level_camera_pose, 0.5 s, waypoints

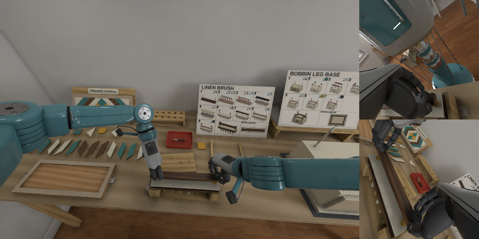R 139 502 246, 1 100 0, -43 1 90, 29, tips 15 25 124, 22 70 125, 4 68 125. L -95 500 262, -1 100 1, -46 -1 89, 30, tips 17 -24 124, 22 -70 126, 4 -69 126. Base. Camera 1424, 0 67 74, 100 0 0
R535625311501600500457501590029t500500500i500500500m500500500 L476625316499600501454499589030t500500500i500500500m500500500 B500500500

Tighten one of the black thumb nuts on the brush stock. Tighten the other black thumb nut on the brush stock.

R535625311500600499408500538030t500499500m500502500 L476625316500600500406500535031t499500500i499500500m500499500
